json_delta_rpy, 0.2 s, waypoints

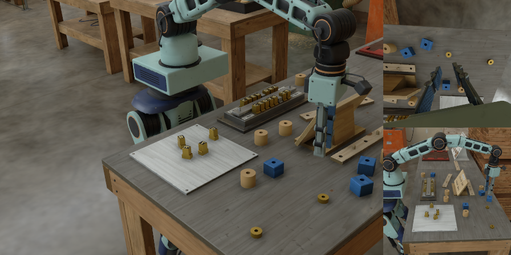R 697 -86 147, -1 0 -100, 32 -95 0, 35. Base. Camera 1247 -875 704, -71 53 -47, 62 78 -7

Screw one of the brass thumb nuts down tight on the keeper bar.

{"arm": {"position": {"x": 16.4, "y": -9.1, "z": -55.0}, "rotation": {"roll": -0.1, "pitch": -0.7, "yaw": -8.5}}}
